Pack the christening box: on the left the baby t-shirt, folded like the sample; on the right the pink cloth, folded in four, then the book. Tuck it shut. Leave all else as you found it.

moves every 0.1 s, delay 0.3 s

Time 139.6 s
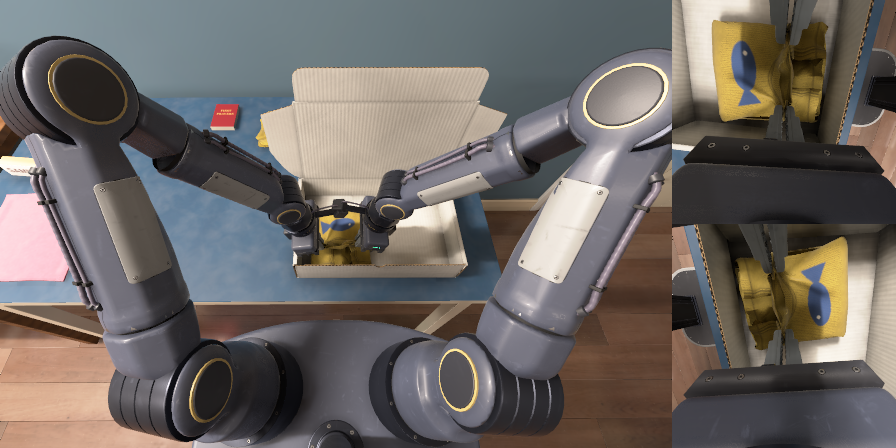C560 R513672336477597509500491600004e573555314 L489674335523597509502509400005e435552314 E500560

R500487503499499500500 L499487504499500500500
R500488502499499500500 L499488503
R500491500498500500500 L499489502499500500500
R500494499 L500492500
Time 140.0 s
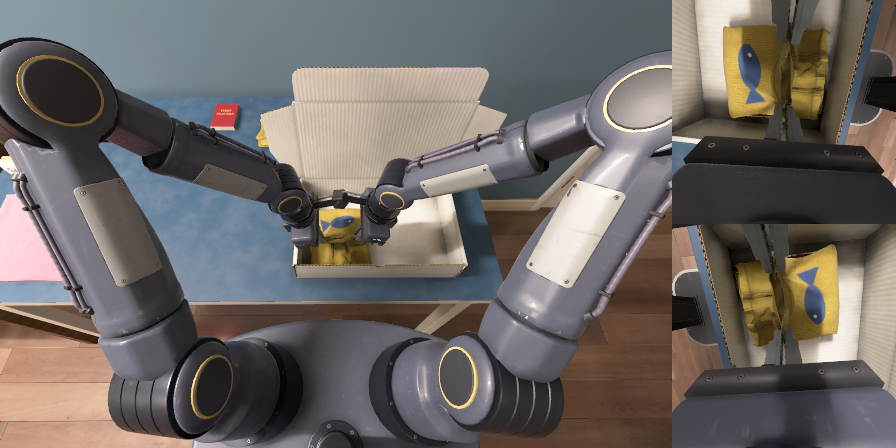C560 R513666338477597508500492600004e577554311 L489669337523597508502508400005e430551312 E500560

R500498496 L499496498499500500500
R500502492 L499500495
R500506488 L499504491
R501508486 L500506487
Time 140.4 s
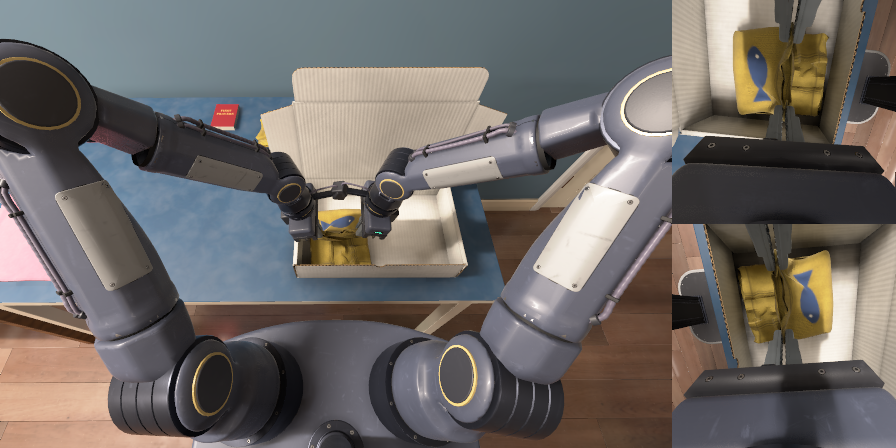C560 R513663338477597505500494600004e579554310 L489664338523597506502506400005e427551310 E500560

R501509486 L500507486
R500508488 L500508487
R500509490 L500509490
R500510492 L500509492
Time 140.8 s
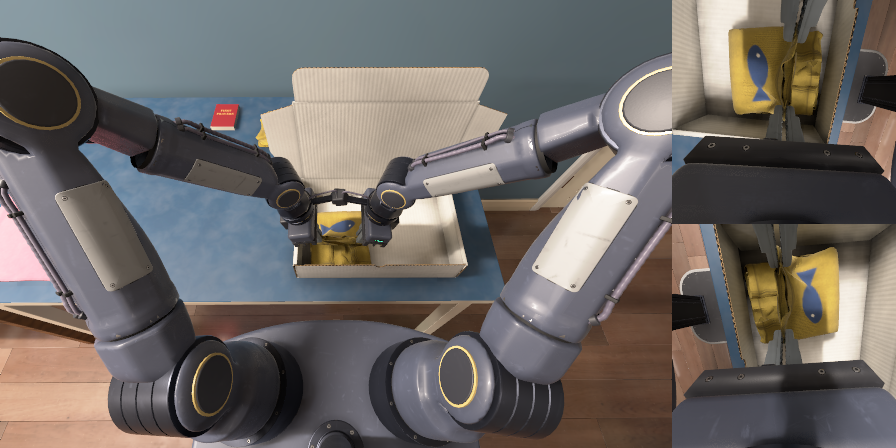C560 R513665334477597506500494600004e577553310 L488666335523597506502506400005e428550310 E500560

R500510493 L500509494
R500509494 L500509495
R500508495 L499509496
R500506497 L500507497
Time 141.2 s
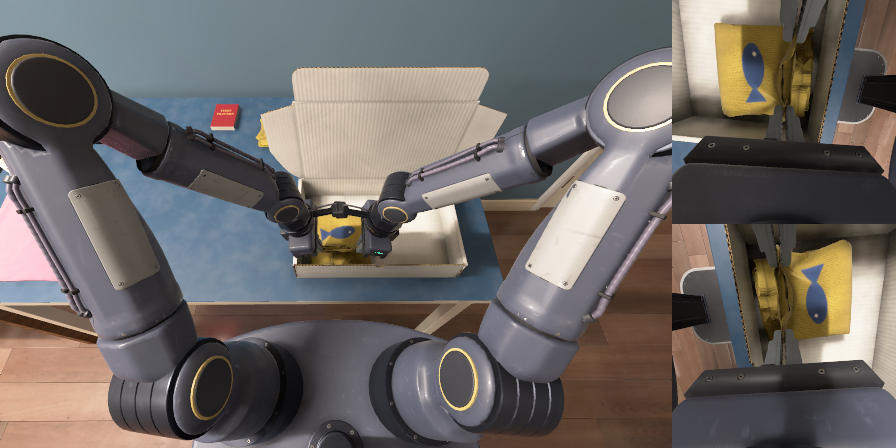C560 R513669330477597506500494600004e575553311 L488670331523597506502506400005e431550311 E500560

R500504498
L500501499
hold
R500499499
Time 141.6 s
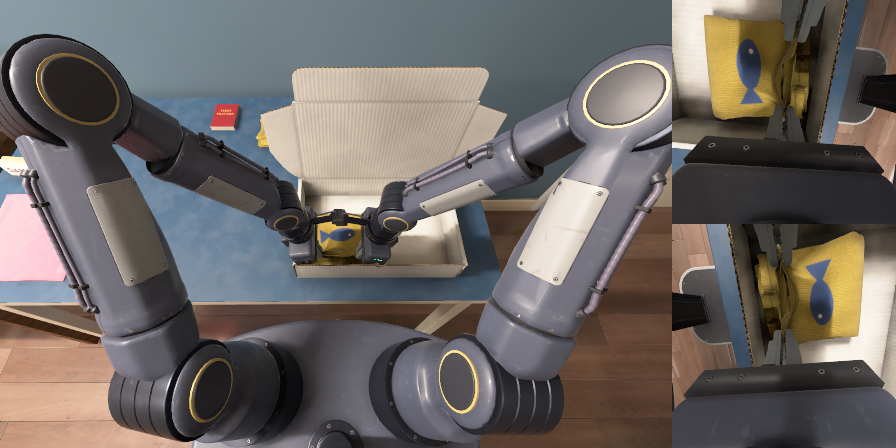C560 R513673328477597506500494600004e572553313 L488674329523597506502506400005e434551313 E500560

R500499499499500500500
R500500499497500500500 L500500499498500501500
R500500499496500500512 L500500499496501501511
R500500499496500500500 L500500498496501500500
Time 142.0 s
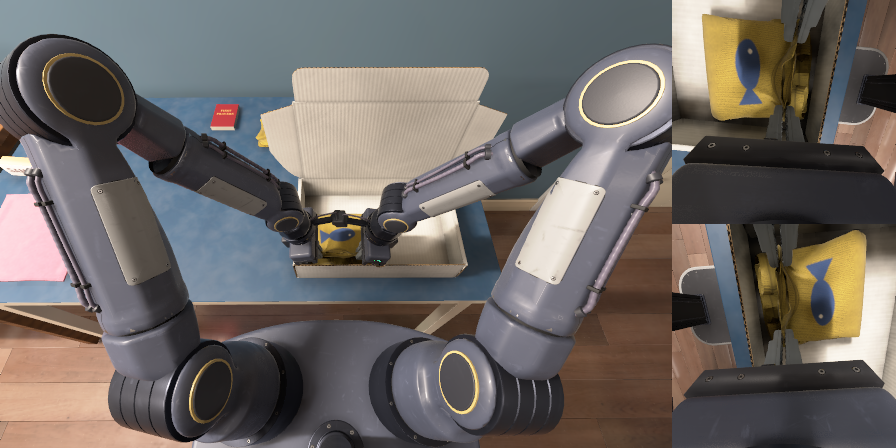C560 R513673328477597505500494600004e571553313 L488674329523597506502506400005e435551313 E500560

R500499498497499500526 L499499497497500500525
R500499498498499500500 L500499498497500500500
R500499498498500500500 L500499498
R500498498498500500500 L500498497498500500500
